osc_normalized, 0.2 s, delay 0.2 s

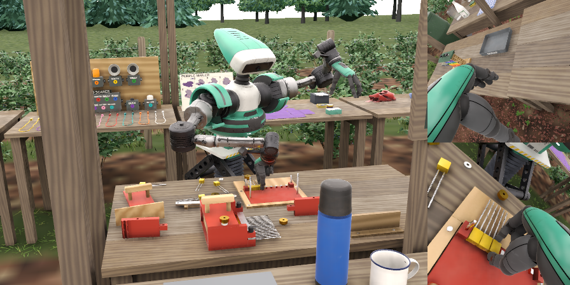R 386 -260 865, 1 1 -100, -80 60 0, 9, tips 15 29 124, 16 60 124, 6 45 62, -10 42 56, -22 42 51. L 439 232 1153, 0 0 -100, -100 0 0, 96, tips 15 12 123, 21 -106 124, 4 -106 125, -13 -107 122, -28 -104 102. Base. Camera 1409 -1510 1505, -69 67 -28, 71 71 -3

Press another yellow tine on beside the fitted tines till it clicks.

[-0.005, 0.005, 0.052, 0.010, -0.003, 0.002, 1.00, -0.008, -0.094, 0.036, -0.011, 0.077, 0.032, 0.000, 0.000, 0.000, 0.000, 0.000, 0.000, 0.000, 0.000, 0.000, 0.000, 0.000, 0.000, 0.000, 0.000, 0.000, -1.00, 0.000, 0.000, 0.000, 0.000, 0.000, 0.000, 0.000, 0.000, 0.000, 0.000, 0.000, 0.000, 0.000, 0.000, 0.000, 0.000, 0.000, 0.000]
